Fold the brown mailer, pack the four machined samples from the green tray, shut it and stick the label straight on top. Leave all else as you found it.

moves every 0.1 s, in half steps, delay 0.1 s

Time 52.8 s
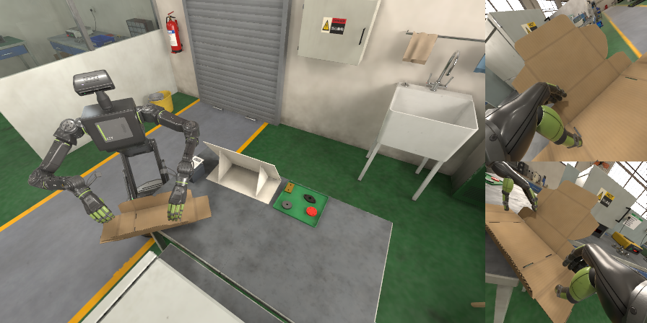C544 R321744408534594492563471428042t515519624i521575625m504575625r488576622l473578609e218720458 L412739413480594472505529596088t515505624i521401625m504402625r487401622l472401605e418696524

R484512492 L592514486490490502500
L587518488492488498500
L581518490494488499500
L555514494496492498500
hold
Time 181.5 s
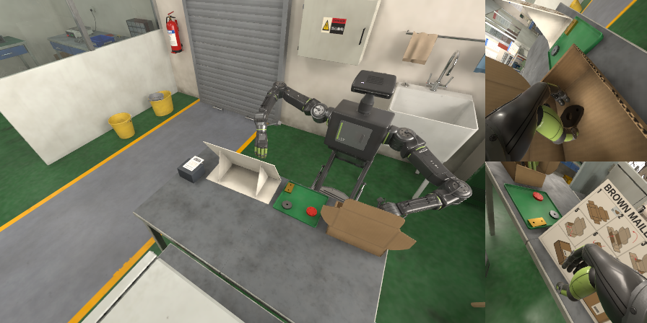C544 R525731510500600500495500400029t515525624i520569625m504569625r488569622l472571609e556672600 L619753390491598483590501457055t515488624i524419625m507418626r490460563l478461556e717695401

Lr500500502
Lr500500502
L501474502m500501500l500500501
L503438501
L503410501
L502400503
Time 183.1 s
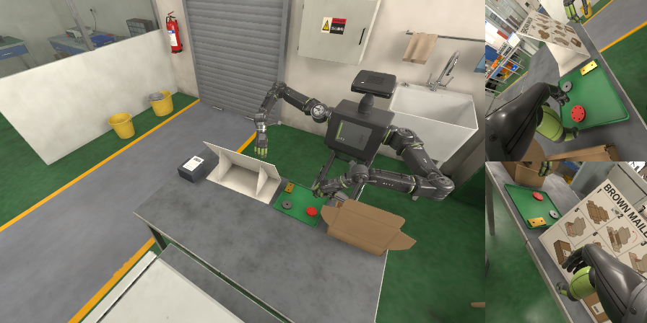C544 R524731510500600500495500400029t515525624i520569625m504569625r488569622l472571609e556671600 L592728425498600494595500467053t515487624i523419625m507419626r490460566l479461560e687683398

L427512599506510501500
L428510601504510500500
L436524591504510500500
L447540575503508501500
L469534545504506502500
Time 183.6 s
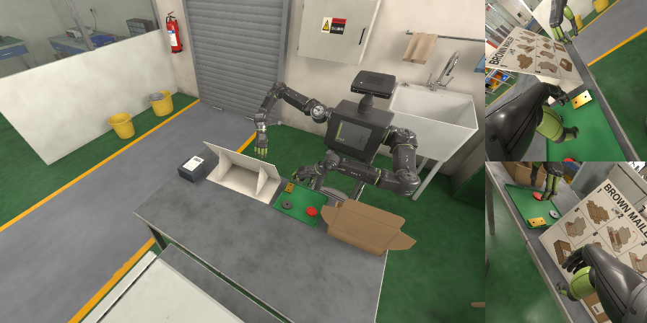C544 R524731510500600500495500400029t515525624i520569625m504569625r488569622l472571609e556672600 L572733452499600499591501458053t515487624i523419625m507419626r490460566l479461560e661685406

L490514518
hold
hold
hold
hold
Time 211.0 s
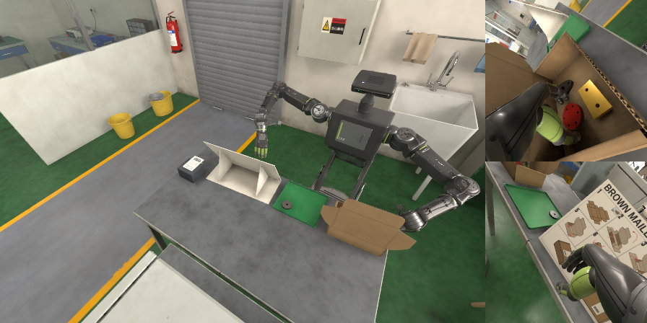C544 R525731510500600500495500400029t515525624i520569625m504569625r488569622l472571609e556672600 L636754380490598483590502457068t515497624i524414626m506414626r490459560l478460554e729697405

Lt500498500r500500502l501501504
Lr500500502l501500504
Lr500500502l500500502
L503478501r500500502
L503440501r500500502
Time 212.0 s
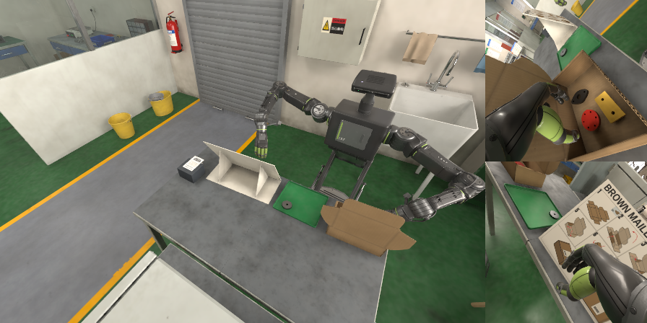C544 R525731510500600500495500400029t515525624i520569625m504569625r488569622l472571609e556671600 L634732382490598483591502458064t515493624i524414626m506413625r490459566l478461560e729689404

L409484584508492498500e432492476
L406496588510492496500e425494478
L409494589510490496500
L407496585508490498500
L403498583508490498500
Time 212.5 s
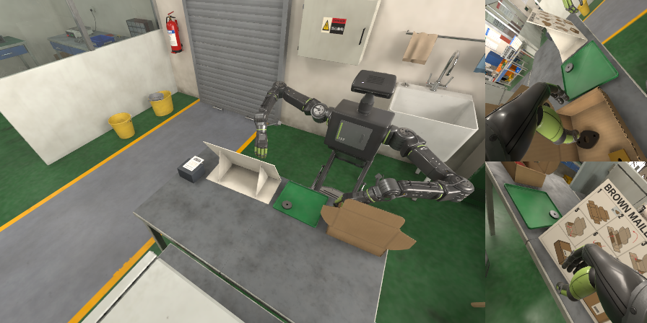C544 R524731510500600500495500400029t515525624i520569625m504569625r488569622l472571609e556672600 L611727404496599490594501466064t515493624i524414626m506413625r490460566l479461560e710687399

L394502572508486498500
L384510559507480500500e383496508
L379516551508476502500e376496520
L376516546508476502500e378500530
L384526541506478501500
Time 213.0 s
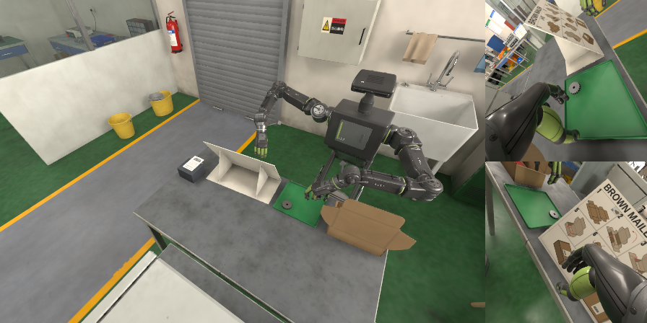C544 R524731510500600500495500400029t515525624i520569625m504569625r488569622l472571609e556671600 L578730424499600497598501482064t515493624i524414626m506413625r490460566l479461560e672686402

L402540532504482502500
L434540522504488502500
L472522508
L497504499499496503500
L505498497499498503500
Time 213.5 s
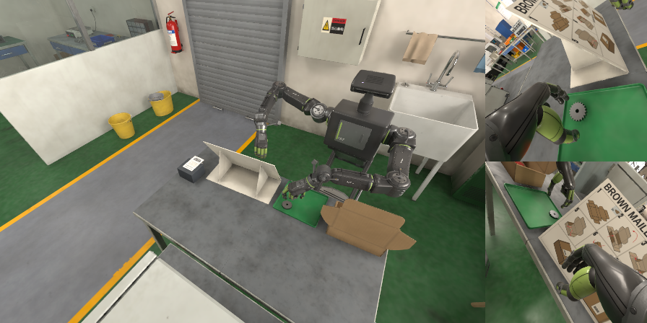C544 R524731510501600500495500400029t515525624i520569625m504569625r488569622l472571609e556671600 L559738430499600500600501494064t515493624i524414626m506413625r490460566l479461560e658690408

hold
hold
L478528499t500505500i500495500m500496500
L458556500
L465568500t500504500
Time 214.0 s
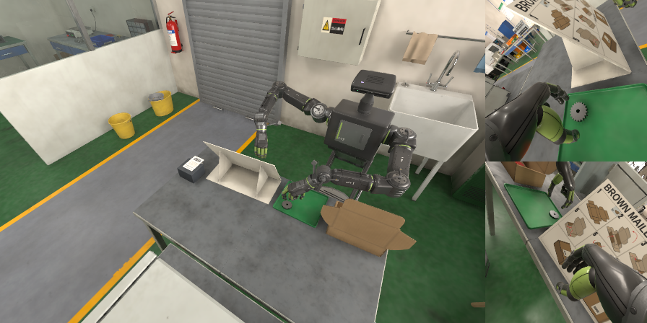C544 R525731510500600500495500400029t515525624i520569625m504569625r488569622l472571609e556671600 L556742430498600500600502494069t515495625i524411626m506411625r490460566l479461560e654694411

L483560499
L496542500m500499500
L503522501e491506505
L503508501
hold
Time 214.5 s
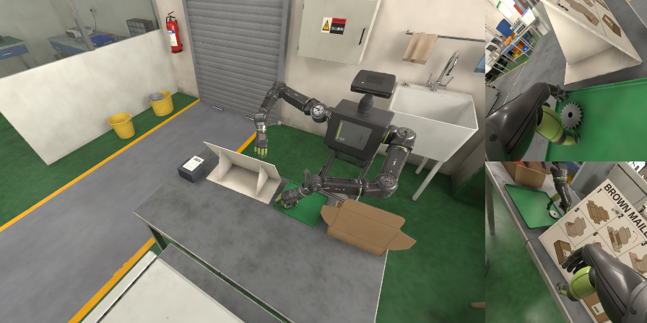C544 R524731510500600500495500400029t515525624i520569625m504569625r488569622l472571609e556671600 L552754430498600500600502494074t515498624i524409626m506409625r490460566l479461560e652699414

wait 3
Lt500499500
hold
L504498502
hold
L504498500
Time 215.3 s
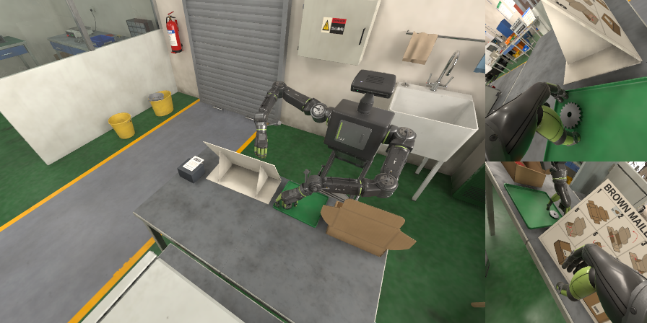C544 R524731510501600500495500400029t515525624i520569625m504569625r488569622l472571609e556671600 L552754430498600500600502494073t515497624i524409626m506409625r490460566l479461560e652698414

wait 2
Lt500495500i500504500m500505500
hold
Li500504500m500505500
Lt500495500i500504500m500505500
Lt500495500i500504500m500505500
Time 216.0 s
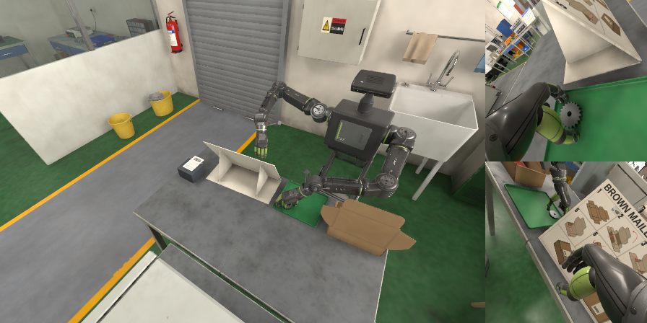C544 R524731510500600500495500400029t515525624i520569625m504569625r488569622l472571609e556671600 L552754430498600500600502494065t515494624i524413626m506414625r490460566l479461560e652698414

Li500504500m500505500
Lt500495500i500505500m500505500
Lt500495500i500505500m500505500
Li500505500m500505500
Lt500496500i500505500m500505500
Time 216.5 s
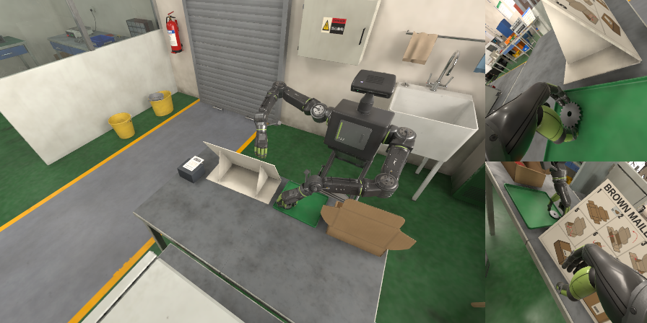C544 R524731510500600500495500400029t515525624i520569625m504569625r488569622l472571609e556671600 L552754430498600500600502494052t515488624i524421626m506422625r490460566l479461560e652698414

Lt500501500i500502500m500501500
Lt501490499i500504499m500504498r500500499l500500499
Lt501480497i499508498m500508497r500500497l501500497
Lt502472495i499512498m500512497
Lr500500497l501499497
Lt502472495i499513498m500513497r500500497l501499497
Li498514498
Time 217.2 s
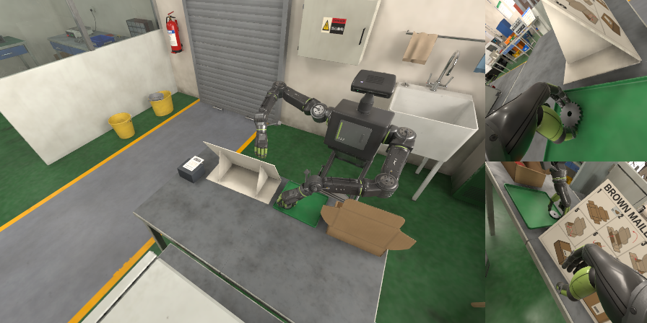C544 R524731510500600500495500400029t515525624i520569625m504569625r488569622l472571609e556671600 L552754430498600500600502494047t515486624i524423625m506424625r490460563l479461557e652698414

Lr500500497l500500498
Ll500500498
Lr500499497l500500498
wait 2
L503484501r499499499l500499499
L503456501
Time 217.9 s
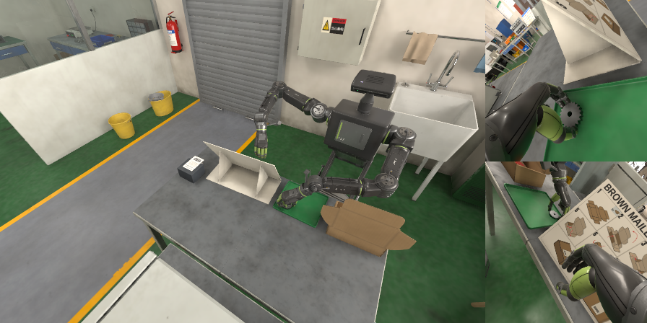C544 R524731510500600500495500400029t515525624i520569625m504569625r488569622l472571609e556671600 L552754430498600500600502494047t515486624i524423625m506425625r490459558l479460552e652698413

L503428501
L503414501r500499499l500499499
L503430501
L503464501
L503490501
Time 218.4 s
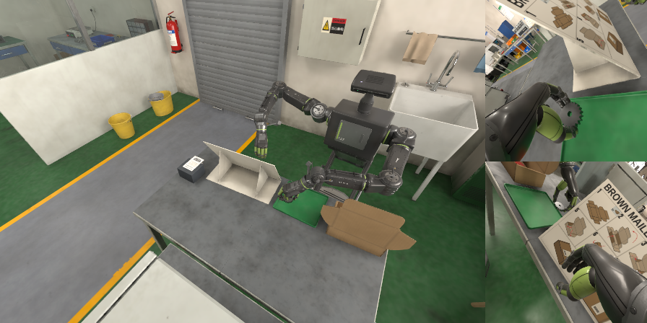C544 R524731510500600500495500400029t515525624i520569625m504569625r488569622l472571609e556671600 L552738430498600500600502494047t515486624i524423625m506425625r490458556l478459551e652691412

hold
hold
L530470491500504500500
L561446484497508499500e550468467
L592452474496512500500e576474456
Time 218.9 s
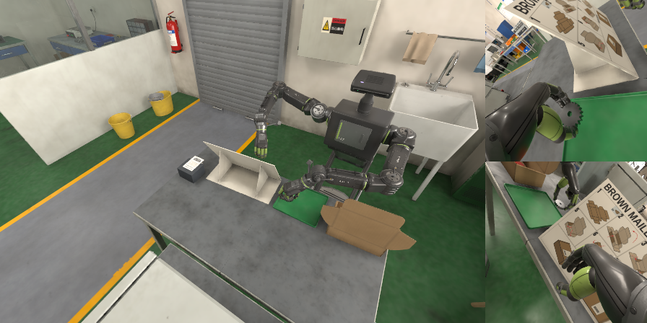C544 R524731510501600500495500400029t515525624i520569625m504569625r488569622l472571609e556671600 L556734429498600500600502492047t515486624i524423625m506424625r490458556l478459551e657687408

L610476470496516500500e598488454
L620486466494518499500
L620486466494518499500
L618488467494518499500
L617490466496518498500
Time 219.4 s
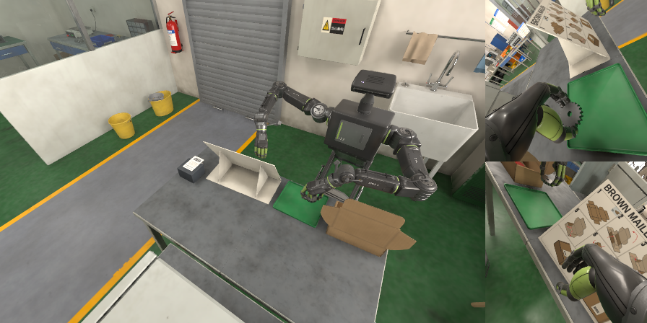C544 R524731510500600500495500400029t515525624i520569625m504569625r488569622l472571609e556671600 L585728420497600495597502478047t515486624i524423625m506424625r490458556l478459551e686686398

L615494462501518497500
L612498457503518498500
L607500453506518499500e600508509
L601506454508516498500e588506514
L580524462508512498500e565510514
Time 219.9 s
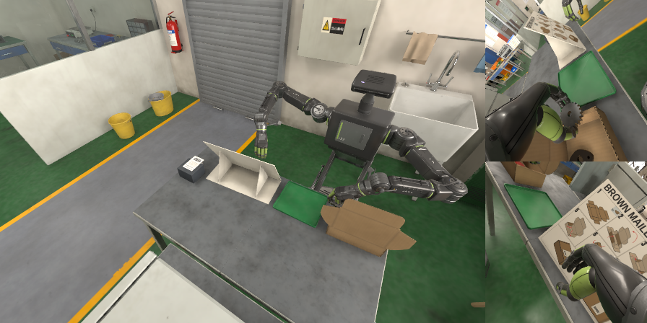C544 R525731510500600500495500400029t515525624i520569625m504569625r488569622l472571609e556671600 L611727411497600496593501464047t515486624i524423625m506424625r490458556l478459551e709688399

L554548474506510499500e542516512
L528566488
L510576496
L502580499
L500576500
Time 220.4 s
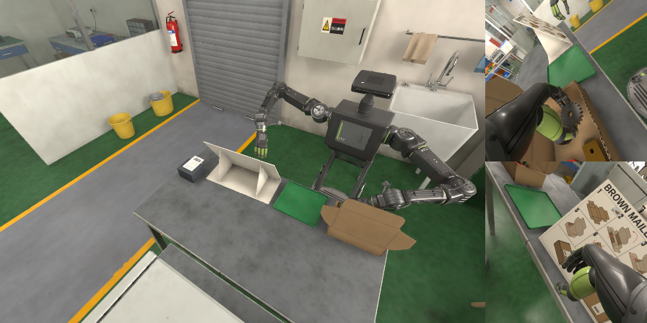C544 R525731510500600500495500400029t515525624i520569625m504569625r488569622l472571609e556672600 L624741405498600501590502457047t515486624i524423625m506424625r490458556l478459551e719693401

L500554500
L503530501
L503510501
hold
hold
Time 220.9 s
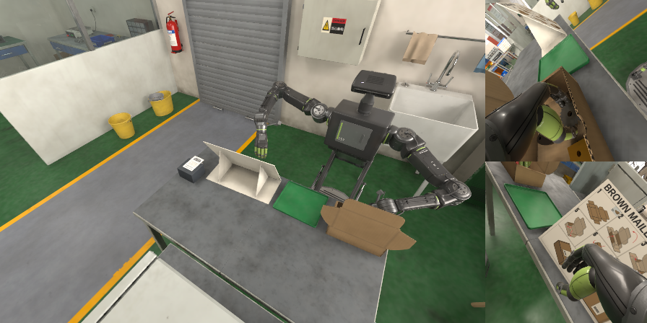C544 R525731510500600500495500400029t515525624i520569625m504569625r488569622l472571609e556672600 L624754405498600501590502457047t515486624i524423625m506424625r490458556l478459551e719699402

hold
L500498500t501486498i499507499m500507498
Lt501500500i500501500m500501500
Lt500502500i500498500m500498500
L503498501t500503500i500496500m500496500
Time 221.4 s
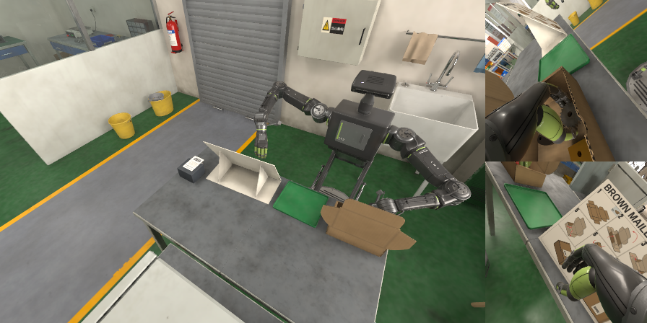C544 R525731510500600500495500400029t515525624i520569625m504569625r488569622l472571609e556672600 L623754405498600501590502457050t515488624i524422626m506424625r490458556l478459551e719699402

Lt500507500i500490500m500489500r500501502l500501501
Lt500507500i500492500r500503503l501503503
Lt500503500r500501506l501502505
Li500499500r500500504
Lr500501503
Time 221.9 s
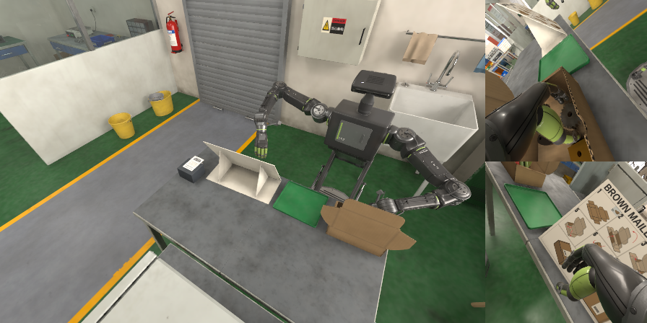C544 R525731510500600500495500400029t515525624i520569625m504569625r488569622l472571609e556672600 L623754405498600501590502457066t515494625i524413626m506413625r490460562l479461555e719699402

Lt500499500r500500502l500500502
Lr500500502
Lr500500502l500500502
L503478501r500500502
L503442501r500500502l500500502
L503412501m500501500
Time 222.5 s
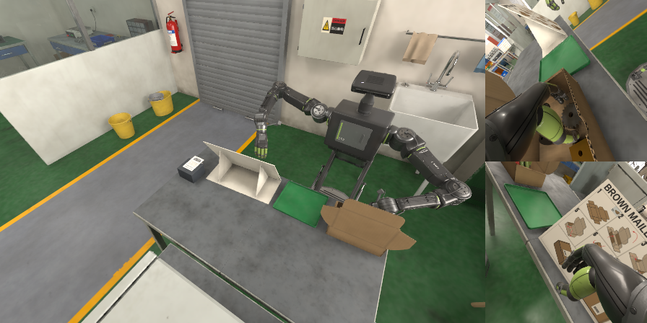C544 R525731510500600500495500400029t515525624i520569625m504569625r488569622l472571609e556672600 L624751405498600501590502457065t515493624i524413626m506413625r490460565l478461558e719698402

L504396500e501456494
L523402495506492501500
L554420485514478503500
L586444475520464506500
L603464469524458509500
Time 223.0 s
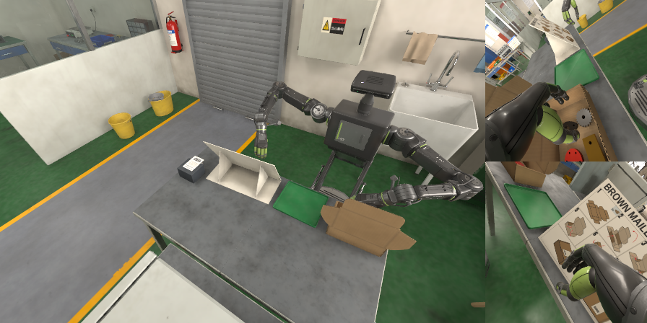C544 R524731510501600500495500400029t515525624i520569625m504569625r488569622l472571609e556672600 L633726402495600508596508472065t515493625i524413626m506414626r490460566l478461559e731688405

L610478470525454510500
L610480470526454508500
L608480469526454508500
L606480470527454509500
L608480469526456508500
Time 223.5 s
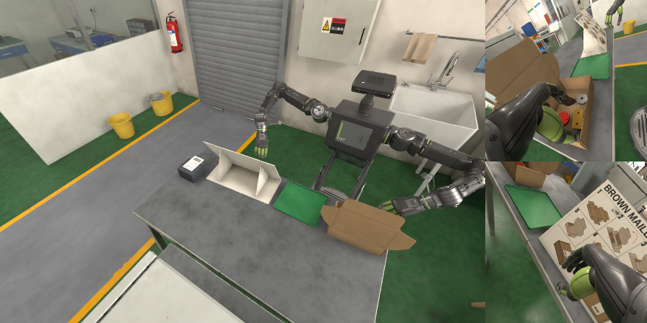C544 R525731510500600500495500400029t515525624i520569625m504569625r488569622l472571609e556672600 L662720395478594526597518517065t515493625i524413626m506414626r490460566l478461559e758683426

L608480469524456509500
L584484477519464507500
L540492489511482503500
L508498498
hold
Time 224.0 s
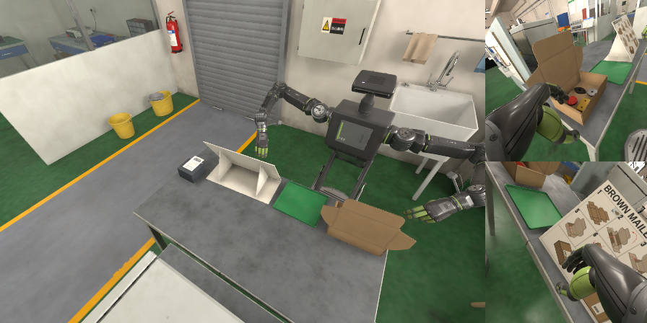C544 R525731510500600500495500400029t515525624i520569625m504569625r488569622l472571609e556672600 L679717390466589531588518543065t515493625i524413626m506414626r490460566l478461559e767679439

hold
hold
hold
L496500498
hold
hold
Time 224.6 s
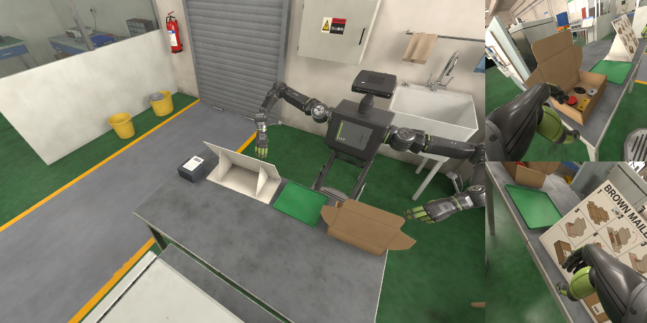C544 R525731510500600500495500400029t515525624i520569625m504569625r488569622l472571609e556672600 L678717390467589532589518543065t515493625i524413626m506414626r490460566l478461559e766679438

hold
hold
B499503502
B496513507
B493528514
B489541521
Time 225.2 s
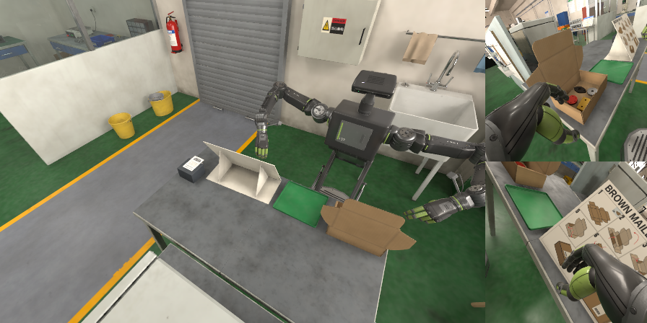C544 R527732507501600499496499400029t515525624i520569625m504569625r488569622l472571609e559672596 L682717390467589531588517544065t515493625i524413626m506414626r490460566l478461559e773679438

B486550526
L508502498 B484555529
B484556529
B485553527
B488545523
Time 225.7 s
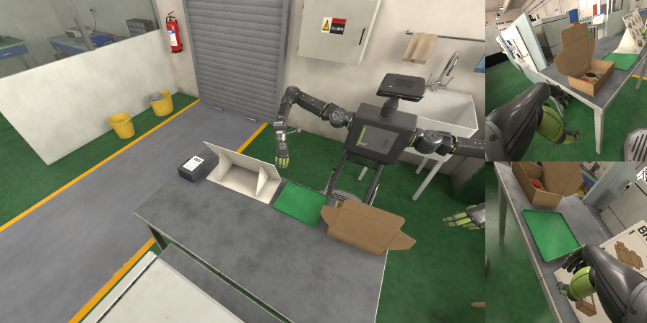C544 R555731485500600500505500400029t515525624i520569625m504569625r488569622l472571609e575672578 L720717382464589528584518552065t515493625i524413626m506414626r490460566l478461559e802679439

B491533518
B494520511
hold
hold
hold
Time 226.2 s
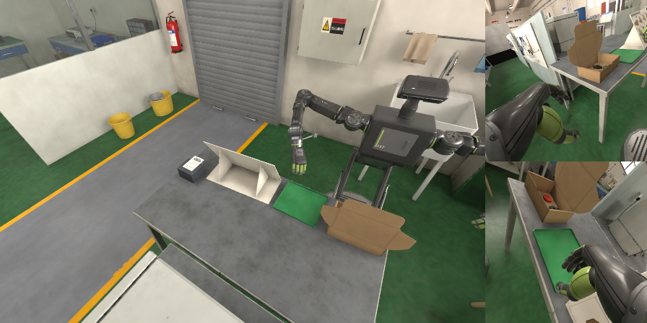C544 R572730474500600500511500401029t515525624i520569625m504569625r488569622l472571609e587672568 L742717380462589526581518556065t515493625i524413626m506414626r490460566l478461559e821679442

hold
hold
hold
hold
hold
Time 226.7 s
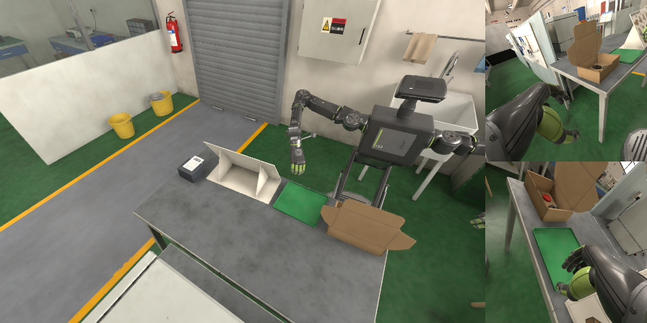C544 R571731474500600500511500401029t515525624i520569625m504569625r488569622l472571609e587672568 L741717380462589526581518556065t515493625i524413626m506414626r490460566l478461559e821679442

hold
R505486459497520493500t500491500i501509500m500509500r500510500l500508500 L459496491503486497500t500495500i500509500m500505500
R514472419496540484500 L419494482504472494500
R515468401494548481500l500507500 L399494477505468491500i500504500m500505500
R513468401494550481500i500502500r500502500l500503500 L399492475505468491500t500496500i500503500m500505500
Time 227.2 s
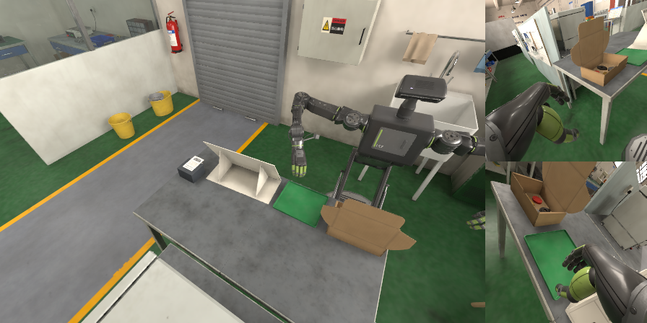C544 R573727463507600497492498400044t515518624i521577625m504577626r488577622l472578609e581679560 L731717378462590523573514567055t515489625i524421626m506418626r490460566l478461559e818680434

R516466403492550482500 L399492477503466492500t500496500
R517466404492550482500 L402492478503466492500t500496500i500502500
R518466406492550480500 L402490478503466492500i500502500m500502500
R517466404492548480500 L402490478503466492500t500493499i500504499m500504499r500499498l501500498
R513464406492544480500 L402490478503466492500t500499500i500500499m501500500r500499500l501500500e403518412
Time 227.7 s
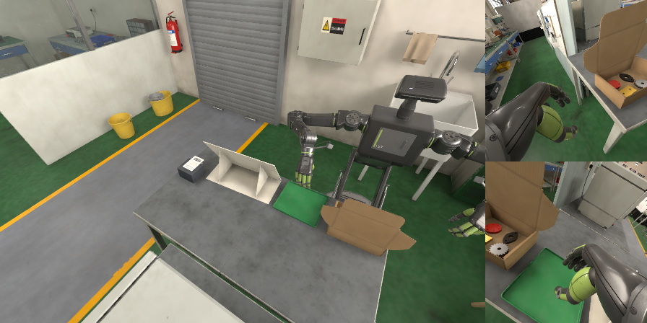C544 R577720439520597486452497412047t515516624i521578625m504578625r488578622l472580609e574694541 L707715372464592517554506584047t515485625i524423626m506422626r490460566l478461559e805688416

R511464407490538476500 L404490477504466494500i500498500m500499500r500500501e398506421
R504462410481522469500e502518421 L407484474504470498500
R496462413470504465500 L412480469507476506500
R490458413463494463500 L419472462510488524500
R490462418466494464500 L427468454512500538500
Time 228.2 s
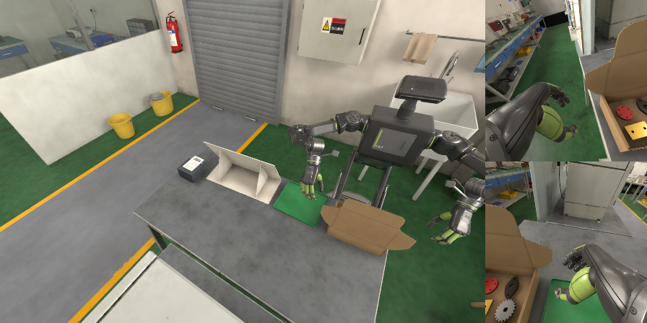C544 R579710412538586466431501428047t515516624i521578625m504578625r488578622l472580609e573702516 L681712364463592511528500596046t515484624i524422625m506423625r490460566l479461559e779690396

R494474448478496479500 L435464447513506547500
L440464449513506547500
L465474469506502530500
L490488491501500513500
hold
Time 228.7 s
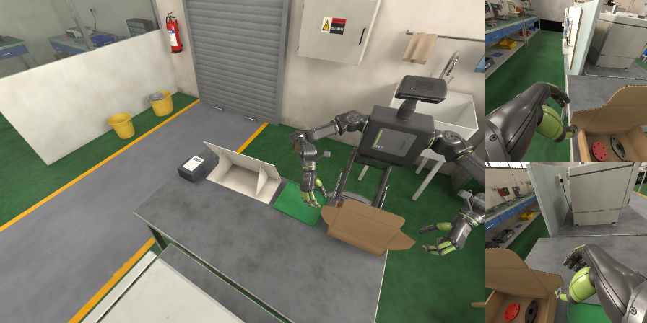C544 R578704400552572454434501425047t515516624i521578625m504578625r488578622l472580609e575705509 L662703352434573521530500595046t515484624i524422625m506423625r490460566l479461559e769695393

hold
hold
hold
hold
L503498503
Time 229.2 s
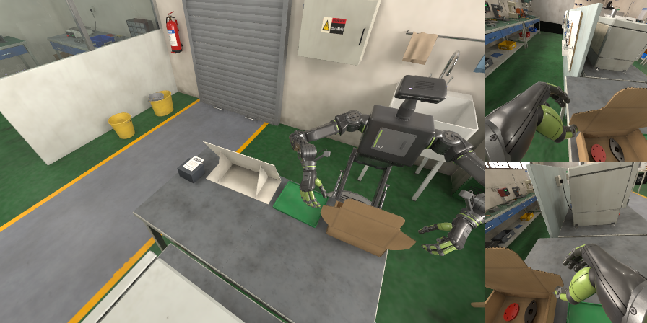C544 R578704400552572454434500425047t515516624i521578625m504578625r488578622l472580609e575705509 L663704352434572521530500595046t515484624i524422625m506423625r490460566l479461559e769695394

hold
hold
hold
R516520487t500506500i500496500m500495500r500495500l500494500 L480524510t500495500i500505500m500505500
R531542474 L462548518
R532546472499500498500i500496500m500495500r500495500l500494500 L460550519t500495500i500505500m500505500
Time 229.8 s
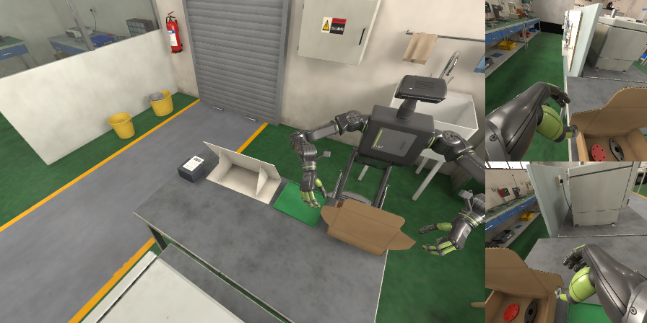C544 R579706399552572454434500425045t515517624i521577625m504577625r488577622l472579609e575706508 L661705353434572521530500595044t515483625i524423625m506424625r490460566l479461559e769696394

R522530480t500504500i500496500m500495500r500495500l500494500 L470534512t500496500i500505500m500505500
R512514493t500503500i500496500m500495500r500495500l500494500 L484518509t500496500i500505500m500505500
Rt500503500i500496500m500495500r500495500l500495500 Lt500496500i500505500m500505500
Rt500504500i500496500m500495500r500495500l500495500 Lt500495500i500505500m500505500
Rt500504500i500496500m500495500r500495500l500495500 Lt500495500i500505500m500505500
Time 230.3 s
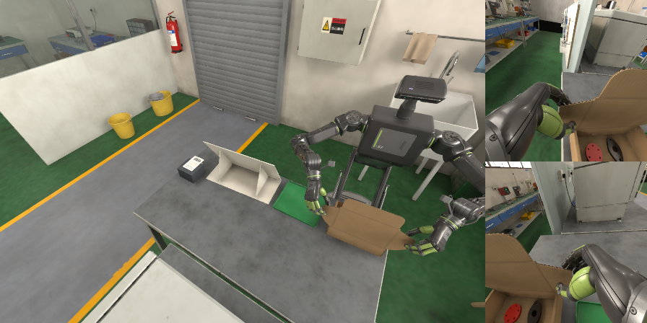C544 R584714395552572454434501425030t515524624i521570625m504568626r488569622l473569609e577710506 L654714356434572521530500595029t515476625i524432625m506432625r490460566l479461559e764700393

Rt500504500i500496500m500494500r500495500l500495500 Lt500495500i500505500m500505500
Rt500504500i500496500m500494500r500495500l500495500 Lt500495500i500505500m500505500
Rt500504500i500496500m500494500r500495500l500496500 Lt500495500i500505500m500505500
Rt500504500i500496500m500494500r500495500l500495500 Lt500495500i500506500m500505500
Rt500504500i500496500m500494500r500495500l500495500 Lt500495500i500506500m500505500
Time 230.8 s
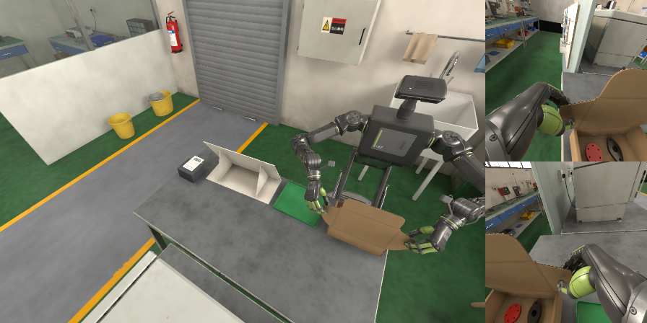C544 R584714395552572454434501425017t515530624i521564625m504559626r488561622l472561609e577710506 L654714356434572521530500595014t515468625i524439626m506440626r490460566l479461559e764700393

Rt500504500i500496500m500494499r500495500l500495500 Lt500495500i500506500m500506500
Rt500505500i500496500m500495499r500494500l500495500 Lt500495500i500506500m500501500
R503498503500502500500t500505500i500495500r500495500 L502498504500498500500t500495500i500505500
R507498506500514500500t499500500i500495500m499500500r500499500 L503498507500486500500t500496499i499503499m500503499
R509498511500526500500i500495500m500501500r500500499 L505498513500474500500t501487495i498507497m500509497r500500498l500500498
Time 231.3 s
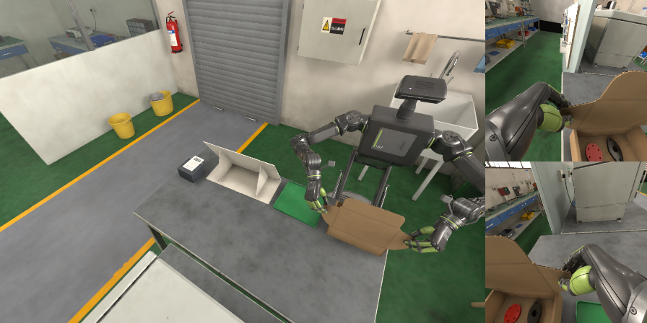C544 R584714395552572454433500426005t515535625i521557625m504552625r487554622l472554609e577710506 L655714356434572521530500596001t515462625i524447626m506444626r490460566l479461559e765700393

R512498514500532500500i500495500 L507498517500468500500t502479490i497511494m499513494r500500497
R514498514500534500500t501508498i500498499m501498499r500497499l500497500 L505498517500466500500t503475488i497512494m499513492r500500497l501500497e490500498
R514498512500534500500t502518494i499495497m500495498r501497499 L505498517500466500500m499514493r500500497
R516498513500534500500t503526490i499491495m500492497r501495498 L504498520501466502500m499514493r500500497l501500497
R519498514502534499500t503526489m500492496r501493497e505502481 L501498523503466501500t505477490r500500497
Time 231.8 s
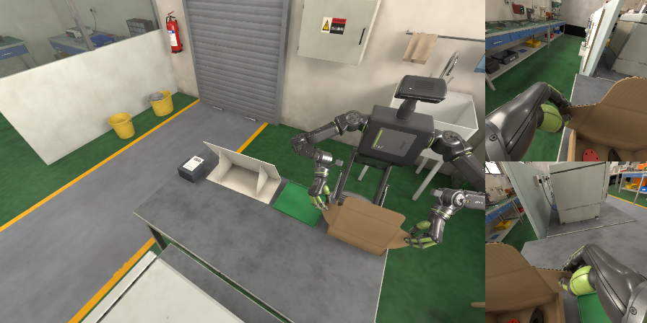C544 R586714397537572441415500447001t514536624i521551624m504553625r487556623l472551609e577711508 L656714358431572501502500600000t514460624i524450625m507445626r490460563l479461556e763701393

R522498512501534497500m501491496 L500498526502466499500m499515492r500500497l500500498
R527498513499534498500t504524490m501491495 L495498530500466500500r500500497l500500498
R532498510500534500500 L491498536500468500500
R537498506502530499500i499491496 L484498539502472499500
R542498502501524497500t503522491i499489495 L477498540502476499500i496512495m495515492r499499498l500499499
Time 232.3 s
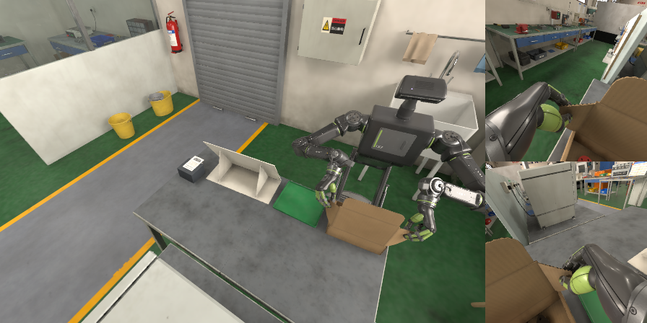C544 R590713400516572432403500476000t515539624i521551624m503552625r487554621l473550609e579713501 L656714364434572479470500595000t515459623i524449625m510445626r491460559l479461553e753703392

R544498497499516498500i499487494r500499500 L471498536500484500500e441496498
R542498491500508500500 L472498531500492500500
R529500492502502499500t500521491i500487495m501495498 L480502519t507477490i497514494m503512494r500499499l500499499
R519500494t498520491r500499500 Li497516493m504509495
Lt503475489i497515494m503506497r500498499l500499499
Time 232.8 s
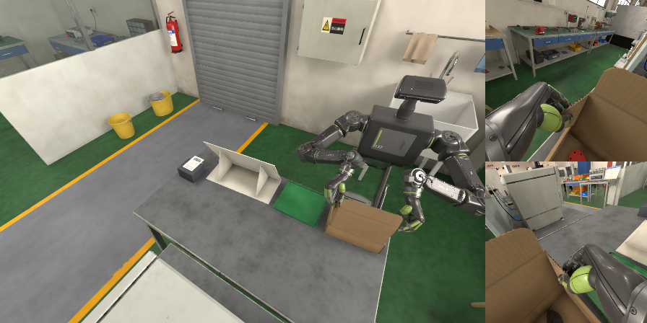C544 R597713400505572430400499492000t518540624i520555625m503551624r487550621l473550609e584715491 L652713371438572469456501590000t516460624i524446626m502450624r490459557l479460552e741703392

hold
Rt497514494i499489496m500495498 L492498508t499481492i495512495m500504498
Rt499505498i500496499m500498499 Lt500494498i499504499m500502499r500501500
Rt500499500i500501500m500501500r500502500l500501500 Lt500501500i501499500m500499500
Rt500497500i501503500m500504500r500504500l500504500 Lt500503500i501497500m500497500
